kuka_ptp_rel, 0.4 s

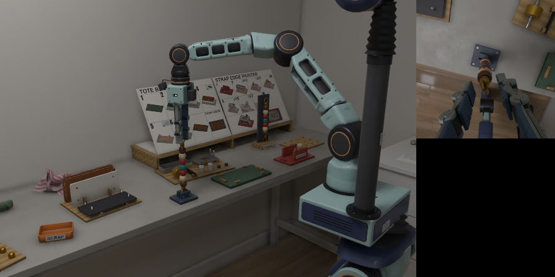R joints 13 44 61 74 -37 83 -159, 555 199 241, 0 0 -100, 40 -92 0, 36. Torso joints 331. Base. Camera -505 1171 677, 66 -69 -30, -72 -69 -1

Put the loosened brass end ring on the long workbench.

PTP_REL {A1 -3.17, A2 -3.44, A3 -7.78, A4 0.10, A5 5.88, A6 -2.36, A7 39.66}
SET_torso({t1 -1.1})
